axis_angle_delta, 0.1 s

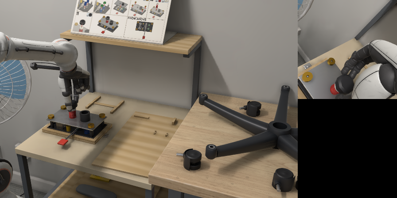R 558 68 125, -1 -1 -100, 90 43 -1, 48, tips 21 32 177, 34 101 178, 9 101 178, -14 57 94, -30 55 84. Base. Camera -494 -786 785, 81 39 -44, 43 -90 1

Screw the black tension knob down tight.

position: 0.0 0.0 0.0; rotation: 0.04 -0.01 1.00 12.0; gripper: 4.7; thumb: 0.0 0.1 0.0; index: 0.0 -0.1 0.0; middle: 0.0 -0.2 0.0; ring: 0.0 0.0 0.0; little: 0.0 0.0 0.0
base: 0.0 0.0 0.0
